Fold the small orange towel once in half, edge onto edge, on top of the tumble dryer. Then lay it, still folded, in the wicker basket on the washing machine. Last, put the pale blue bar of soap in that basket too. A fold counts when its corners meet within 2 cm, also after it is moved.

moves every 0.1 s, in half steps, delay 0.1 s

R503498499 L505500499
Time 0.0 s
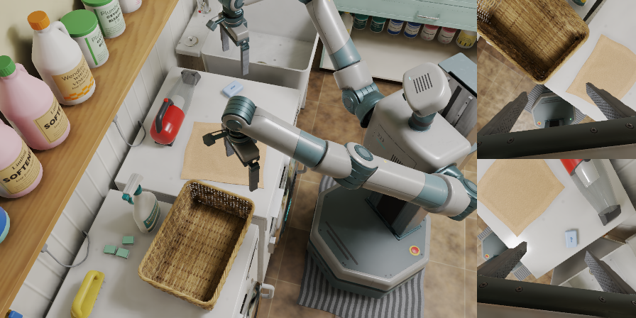C557 R487777530500600500451500587128e554733577 L493774414500600500451500587128e568744399

hold
Le498500492
Le500494479
Re494492506 Le499486469
Re493490508 L505500499e500484465
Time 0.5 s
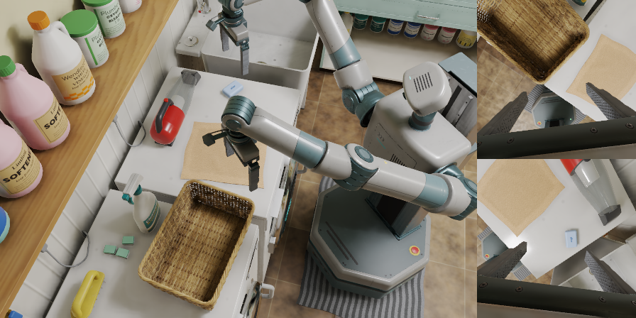C557 R487777530500600500451500587128e554732577 L493774413500600500451500587128e568743396

R503500499e494488510 Le498480464
Re493486512 Le497478461
Re492482514 Le495476460
Re492480514 L505500499e495474460
Re491476516 Le495472460
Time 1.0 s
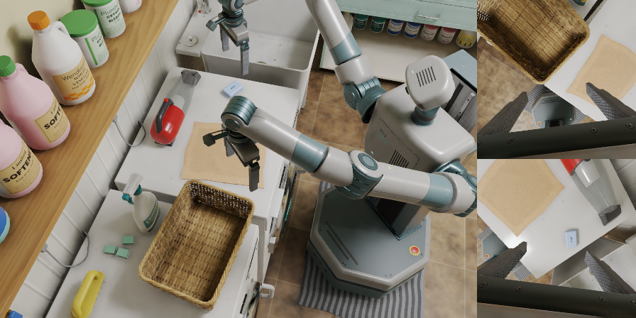C557 R487777530500600500451500587128e553729580 L493774414500600500451500587128e568738387

Re491476516 Le494470462
Re488474516 Le492470465
Re488474516 Le493470468
Re488474516 Le492470470
Re488474516 Le493470473
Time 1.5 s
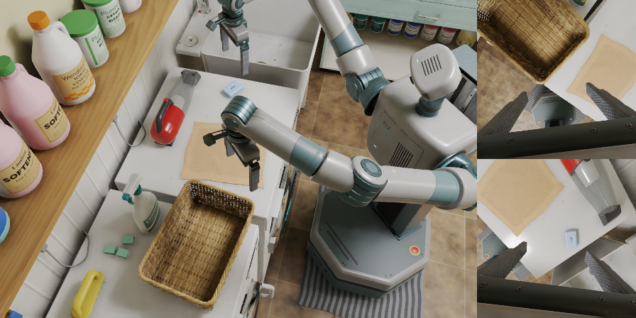C557 R487777530500600500451500587128e551723584 L493774414500600500451500587128e567731379

Re489474515 Le492470474
Re487474514 Le493472477
Re488474512 Le492472479
Re488476512 Le492474482
R505496499e489476510 Le492476486
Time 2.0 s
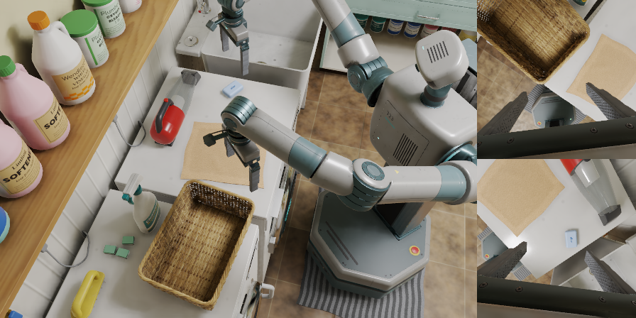C557 R487777530500600500451500587128e550718587 L493774414500600500451500587128e566724373

Re490478508 Le493478489
Re490480506 Le493480492
R503496499e490484506 Le492484493
Re491486504 L503496499e494488494
Le497488498
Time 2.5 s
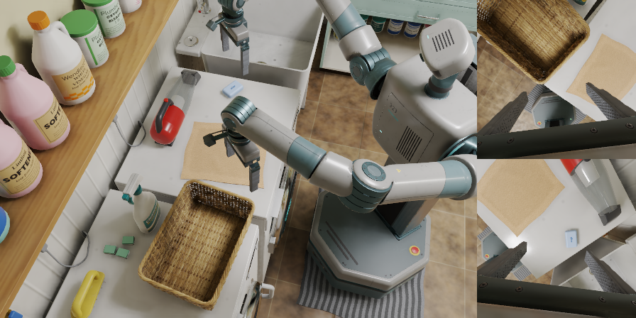C557 R487777530500600500451500587128e548714589 L493774413500600500451500587128e566720370

R503496499
L504496500
hold
hold
R519496516496492502490 L500504504503494499500
R531500530493486505480 L497512510504486498486
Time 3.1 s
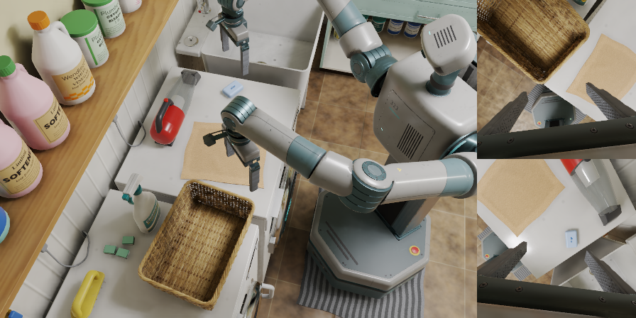C557 R487777530500600500450500587127e549714590 L493774414500600500450500587128e566718370

R535510532489478507500 L491524520506476497500
R528522523485472505490 L487532530509468496488
R518536506484468504500 L481540533510462494500
R508546491485466503490 L478544534512458495488
R500554477484464504500 L477548535513454494500
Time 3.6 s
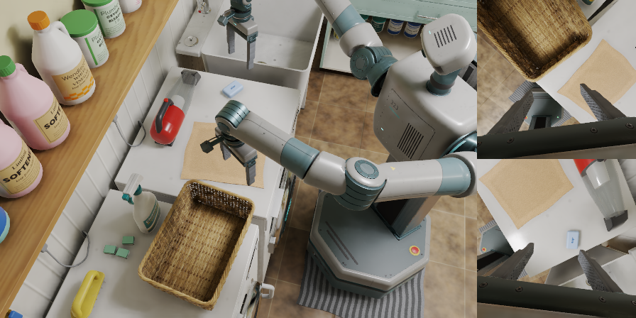C557 R492782534497599489434507575088e553733600 L489781419503600507432497574091e562724374

R494558466482464503490 L476548537513452494489
R490562457481464505500 L477548540513452494500
R486568448481464505489 L476548541513452494488
R481572438483464506500 L474548540513454494500
R475574428484464507490 L477548540513454494488
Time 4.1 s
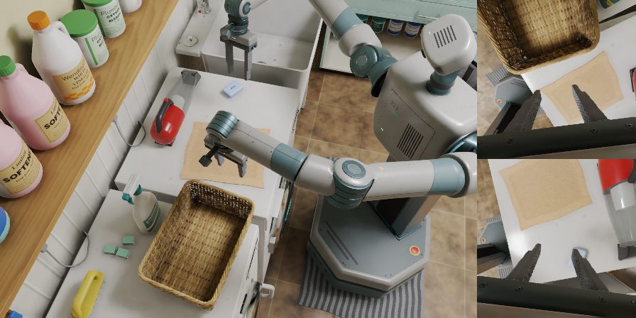C557 R489795526499597476417513555067e551741600 L484791427504598517412496546068e558732379

R473568419488464509500 L475550539513454494500
R473560415491464511492 L477552540513456494490
R478544418500464512500e417628444 L478558538512460495500
R483532423506466513497 L481564537509466496500
R486524432514468513500 L483572537508474498500
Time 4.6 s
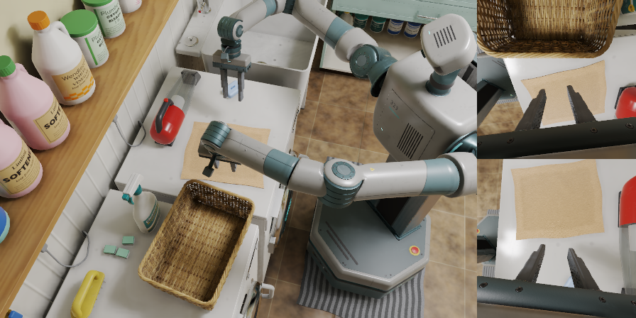C557 R483808510500596472405509531046e536764592 L478803435502597526402498518046e555740383

R490526441519472511500 L484580535505480499500
R493540452523476509500 L487584534504486500500
R495556460522480506500 L491584532
R498572468516488505500 L494574526502496501500
R499578474 L498558520
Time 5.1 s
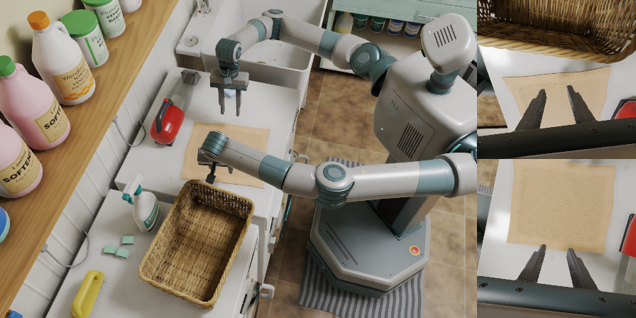C557 R481817500498599485401501516046e524780578 L475820442501596529400498508046e553751389

R501560482 L500534512
hold
hold
L504500500
hold
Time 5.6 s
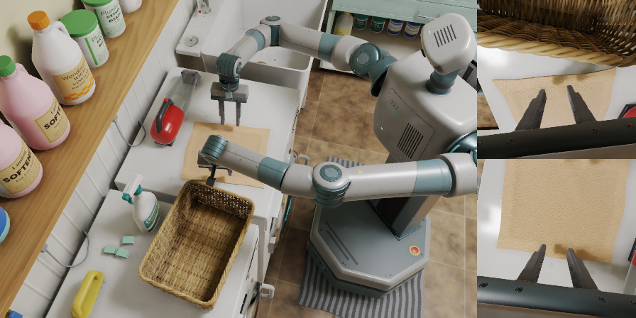C557 R481825498498599486401500515046e524783577 L474825444500596529400498508046e553754391

L504498500
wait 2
R504494500 L508494498
hold
L508494498
hold
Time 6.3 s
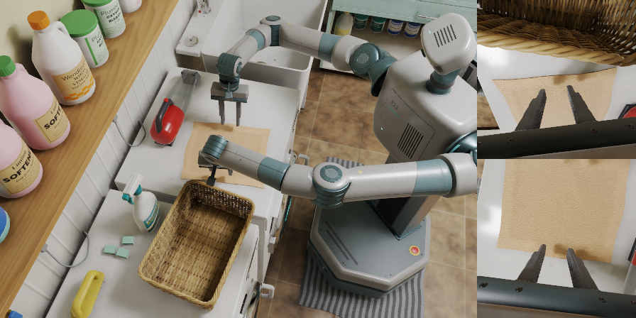C557 R481825498498599486401500515046e524783577 L475825444500596529400498508046e553754390

hold
hold
R504510498 L502508504
R503522495 L501520505500498500500
R504532493500498500500 L501532510
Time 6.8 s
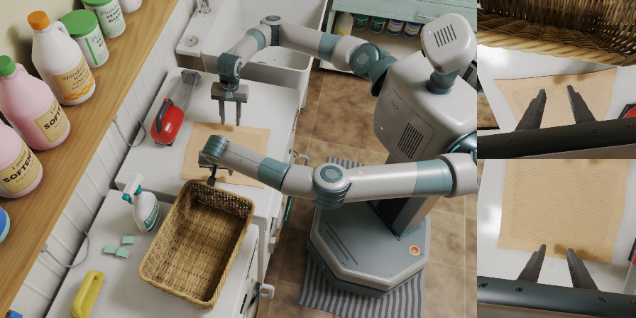C557 R481826498498599486401500515046e524783577 L475826444500596529400498508046e553755390

R502536492 L500538507
R501534494 L501536505
R502530497 L502530504
R501522498 L503522502
R503516499 L503516502
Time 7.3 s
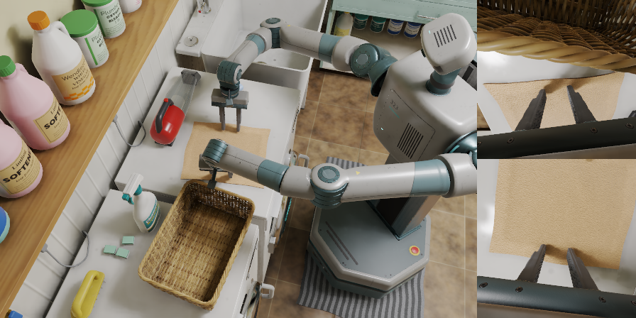C557 R481833497498599486401500514046e525786577 L474833446500596529400498507046e553759392

hold
hold
hold
R503502499500500500490 L504502500500500500490
R503500499500500500490 L504502500500500500490
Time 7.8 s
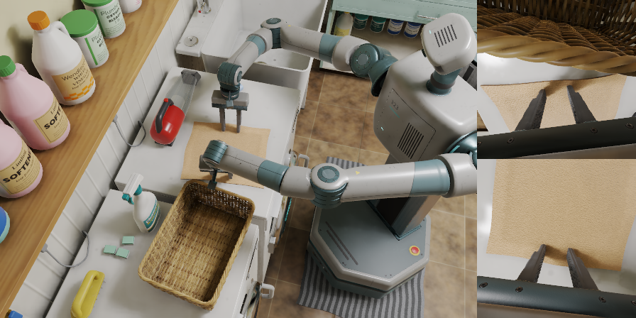C557 R481834497498599486401500514040e525786577 L474834446500596529400498507040e553760393

hold
R503500499500500500497 L503500499500500500497
hold
hold
hold
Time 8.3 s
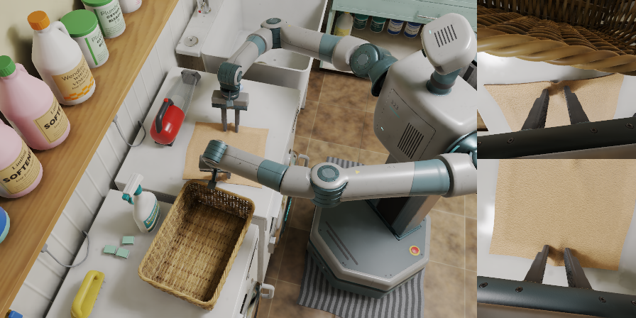C557 R481834497498599486401500514033e525786577 L474834446501596529400499507034e553760394

R503500499501500498490 L504500498500500500490
hold
hold
hold
hold
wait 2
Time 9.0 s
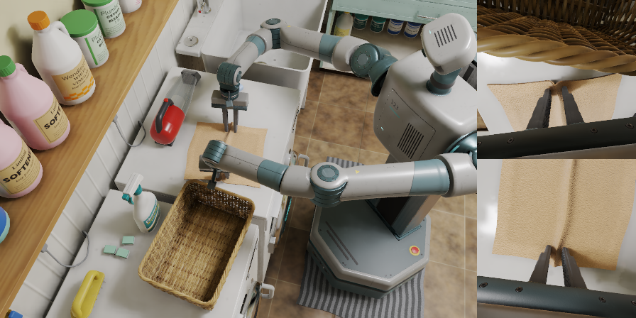C557 R481834497498599486401500514023e525786577 L475834446501596529400499507024e553760394

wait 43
R503500499500500500490 L504500498499500502490
R503500499500500500490 L504500498499500502490
L504500498499500502497
R503500499502500501497
hold
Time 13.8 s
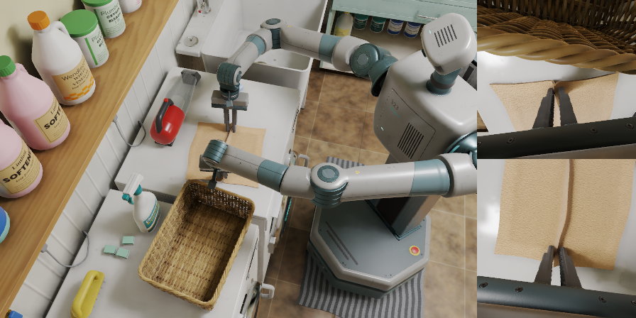C557 R481834497498599486401500514011e525786577 L475834446500596529400498507011e553760393

hold
hold
R503500499500500500495 L503500499500498500495
R503500499500500500495 L503500499500498500495
hold
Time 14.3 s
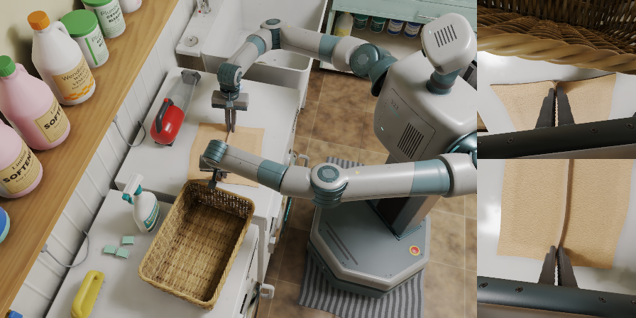C557 R481834497498599487401500514006e525786577 L474834446500596529400498507006e553760393

hold
hold
R503498499500500500490 L505498499502500501490
hold
hold
hold
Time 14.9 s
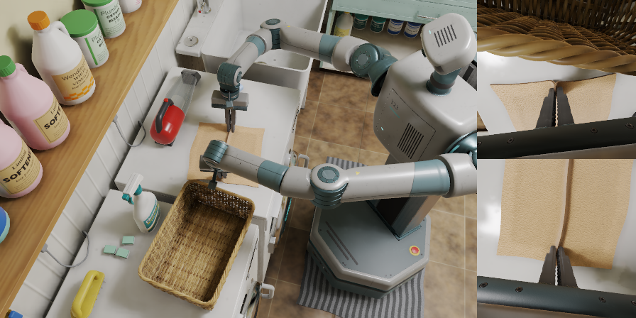C557 R481834497498599487401500514005e525786577 L475834446500596529400498507005e553760392

hold
R503486499500498504500 L505486499501504503500
R503472499499496509500 L505472499500504507500
R495452497501494514500 L505454496499504513500
R484438495503490518500 L502438492497500517500
R468424491504486521500 L497426489496492519500
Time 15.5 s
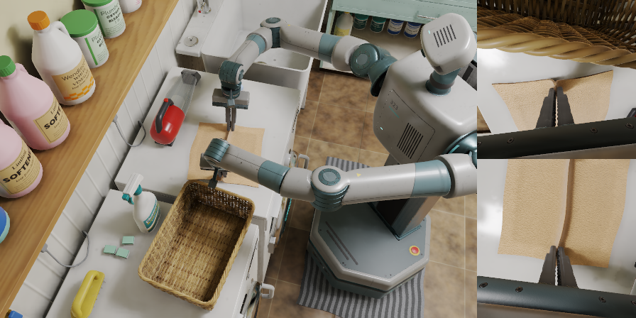C557 R481830496493599486401495512005e524784577 L475829446496596529401494509005e554755386

R454418487503480523500 L492418486495484520500
R440412484503476523500 L487412486493478519500
R432410481503472523500e464470467 L484410484492472521500e515418479
R426410480503470523500e461464463 L481410482491470520500
R424412479504470521500 L481414482491468520500
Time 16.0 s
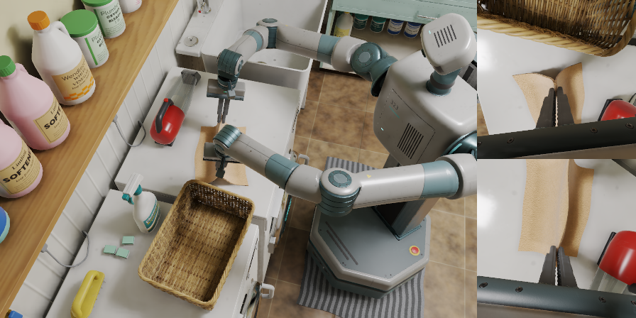C557 R470813494481597487402481497005e518780571 L472813443480595523402480496005e557739379

R425418477504470521500 L480420483490466517500
R428428477503470518500e467468462 L481428484488464516500
R439444481503474518500e477472475 L490446489486468513500
R459464487503476515500e491480492 L503466495487472511500
R490490497501482514500e508494514 L523490504489478510500
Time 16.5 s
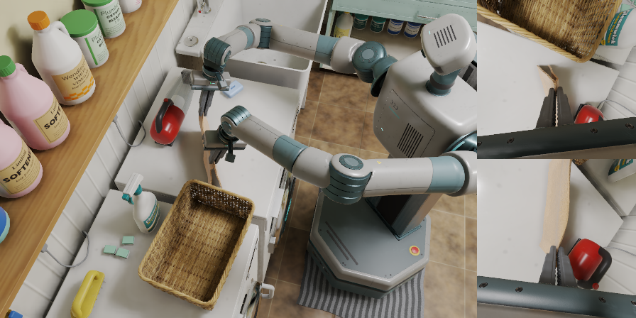C557 R455799489472595484408469476005e512774565 L468799440466594509408469476005e559726383

R516512505498488511500 L539514509492484509500
R543534514499494509500 L556534514
R559548518498498508500 L566548518497496505500
R569558521498498508500 L570558520497500505500
R571562521 L571564521497500505500
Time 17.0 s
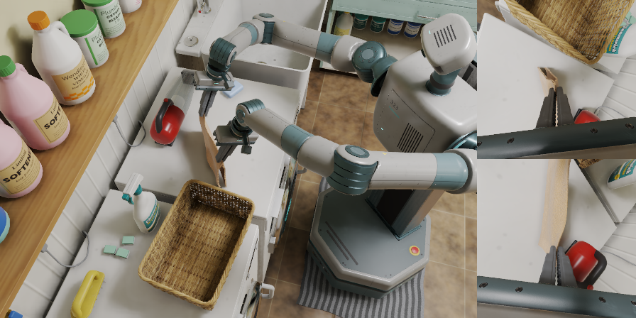C557 R459804491466592482412462471005e519774575 L476804443460592501412462470005e561720382

R572564523498498503500 L571566521
R570566522 L571566521498500503500
R570566522499500502500 L571566521
R569566521 L570566520
R567564520 L565564519e493512517
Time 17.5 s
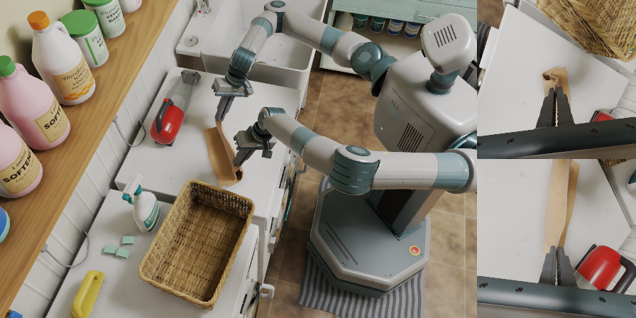C557 R475819496464591480413459471005e530770587 L492819448457590500413459471005e561721382

R562560520 L562560517
R554554518 L555554516
R549546515 L549546515e489530503
R540536512 L540536512e488540493
R532526509500500500510 L533528507500500500510e488544488
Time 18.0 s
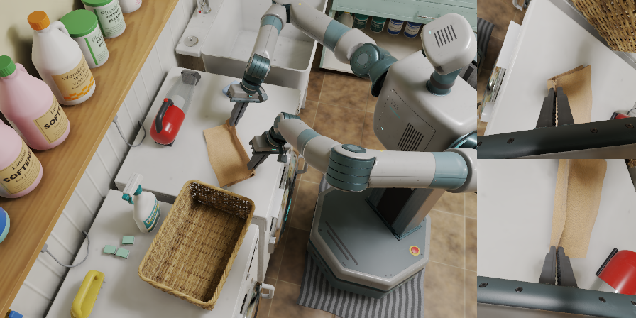C557 R484829499464591480413459471005e537765593 L501829451458591500413459471005e559725384

R524514507500500500507 L525514505500500500508e492528493
R520504505500500500512 L520502505500500500509
R519496504 L516494505
R518492506500500500519 L518492506500500500507
R522488506 L522490506
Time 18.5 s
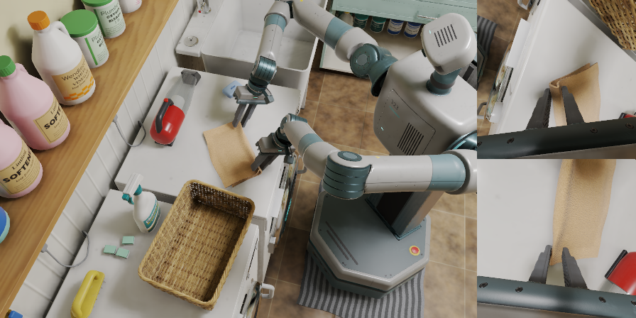C557 R489832501464591480413459471032e539762595 L506832452458591500413459471032e559727383

R526486506 L526486506
R534482508 L533482510
R535480511501500498504 L536480509500500500504
R524478507501500491500 L523480504499498490500
R505478499501498482500 L506482497496496479503
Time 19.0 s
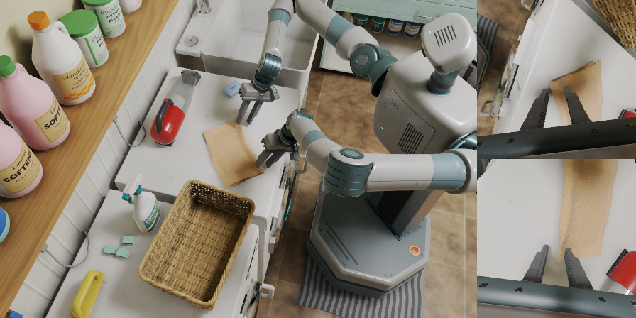C557 R494829503464591480413460471036e542757597 L511829454458591500413459471036e559724383

R489478491503498471500 L487480490493494468500
R482476487504498465504 L481478489491494460500
R481474484502498464500 L483478490491494460500
R486476487503498467500 L487478490493496464500
R493482492501498478500 L494484494495496476500
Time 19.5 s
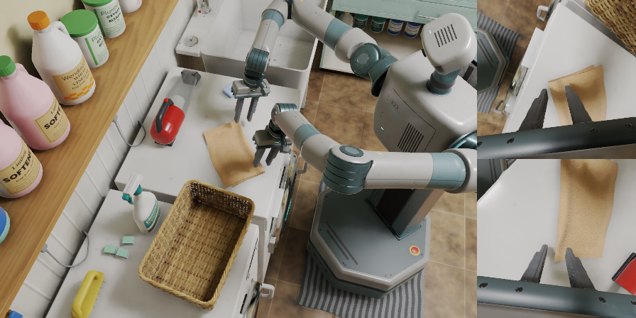C557 R491825501484597482407479470040e534766591 L508825452480598494407479469039e558727387

L500490496498498487500
hold
L503496499
hold
hold
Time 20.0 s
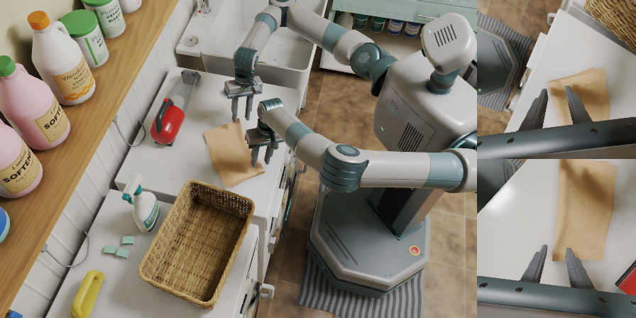C557 R491823501491598482406486469040e532768589 L508824452488599492406486468039e557728388

hold
hold
L501500498
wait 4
R502512501511496497494 L503510506503496495500
R500528504521492496490 L505524512508492491500
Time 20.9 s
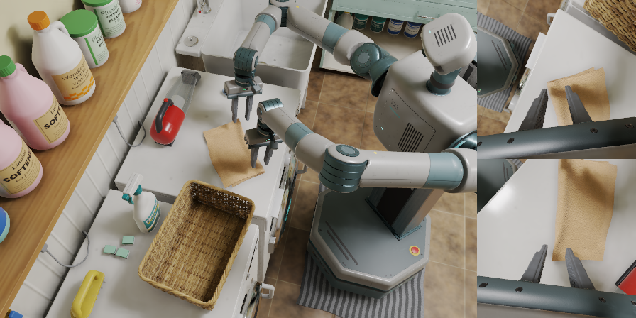C557 R491823501491598482406486469040e531769588 L507824451488599492406486468039e557729388

R499542506527490493500 L504538516510490487500
R498544508527492493500 L504542514512490488500
R501540505520494493500 L504538509509492489500
R502530504513496494500 L506530506507496492500
R503518502 L503518502503498495500
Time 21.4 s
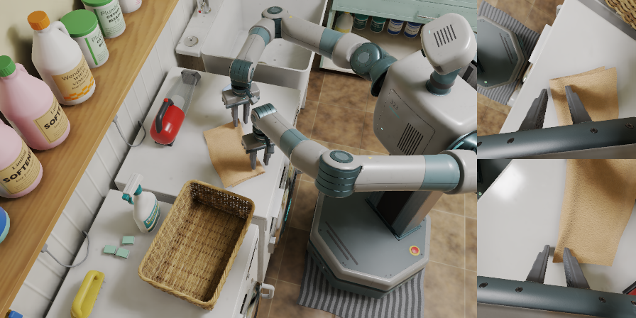C557 R490832502497600498408496462030e525778580 L507832454497600498408496462039e555738388

hold
L503502499
R503498499500500500493 L503500499500500500490
L503498499
hold
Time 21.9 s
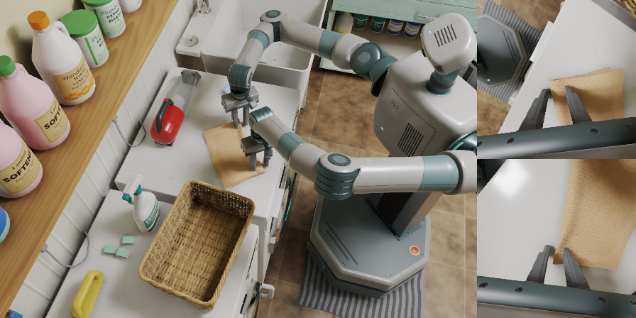C557 R490833502498600499408498461023e524779579 L508833454498600499408498462029e555739388

R501498498
R501498498500500500492 L503498499500500500490
hold
hold
R503498499500500500494 L503498499500500500490
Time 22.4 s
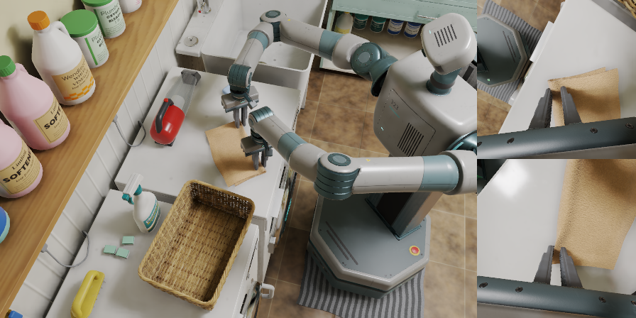C557 R490833502498600499408498461015e524779579 L508833454498600499408498462019e555739388

hold
hold
hold
R503498499500500500495 L501500498500500500495
R503498499500500500495 L501498498502500501495
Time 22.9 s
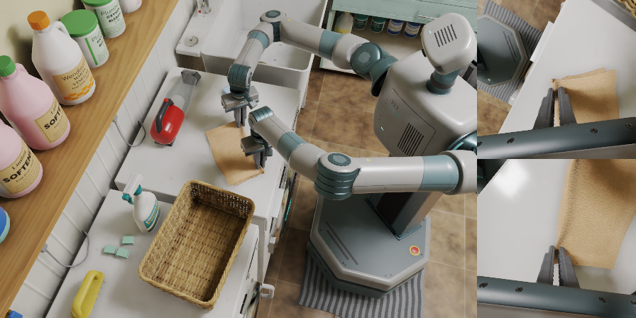C557 R490833502498600499408498461004e524779579 L508833454499600499408498462005e555739389

hold
hold
R504500500499500502500 L504498500498500503500
R506500501498500508500 L511498502496500507500
R508498502496500511500 L516498505496500511500
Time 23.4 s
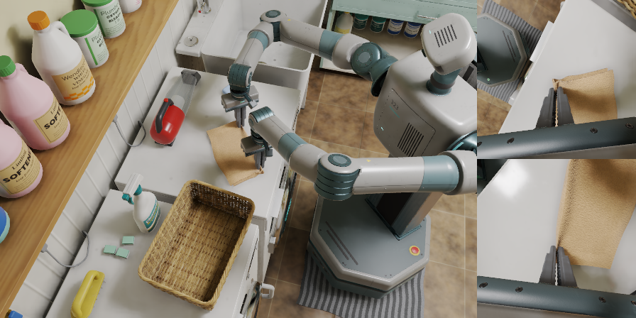C557 R490833502497600499408497461004e525778580 L508833454497600499408497462005e555738388

R510498503494500515500 L522498506495500513500e505470512
R510498503494500515500 L522496506494500515500e505468515
R510498503494500515500 L522496506494500515500
R512496503495500513510 L519496507495500513510
R514494504498500508509 L518494506498500508508
